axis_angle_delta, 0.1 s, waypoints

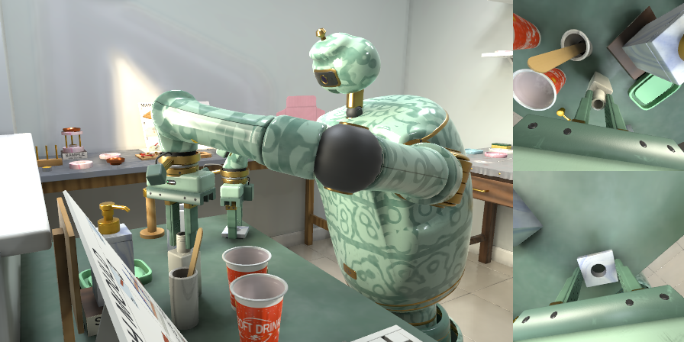R 432 -103 819, 0 0 -100, -47 -88 0, 57. L 602 156 906, 0 0 -100, 69 -72 0, 22. Base. Camera 712 852 1171, -32 -92 -20, -94 33 0

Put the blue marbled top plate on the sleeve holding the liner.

right position: -0.1 -0.3 2.5; rotation: 0.01 -0.93 -0.37 0.1; gripper: 4.7
left position: 0.0 -0.2 2.5; rotation: -0.09 -0.41 -0.91 0.6; gripper: 1.6
base: 0.0 0.0 0.0
